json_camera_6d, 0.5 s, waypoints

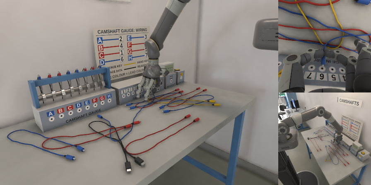R 81 2 1108, 0 94 35, -68 26 -68, 0, tips 0 -14 158, 30 94 177, 0 8 160, -30 94 177. Base. Camera 1255, -4 -94 -33
{"arm": {"position": [0.081, 0.002, 1.108], "rotation": [0.729, 0.238, -0.641, -0.684, 0.259, -0.682], "gripper": 0.000, "thumb": [0.000, -0.014, 0.158], "index": [0.030, 0.094, 0.177], "middle": [0.000, 0.008, 0.160], "ring": [-0.030, 0.094, 0.177]}, "base": [0.000, 0.000, 0.000]}

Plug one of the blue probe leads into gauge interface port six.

{"arm": {"position": [0.074, 0.007, 1.118], "rotation": [0.729, 0.238, -0.641, -0.684, 0.259, -0.682], "gripper": 0.000, "thumb": [0.000, -0.007, 0.154], "index": [0.030, 0.094, 0.177], "middle": [0.000, -0.002, 0.154], "ring": [-0.030, 0.094, 0.177]}, "base": [0.000, 0.000, 0.000]}
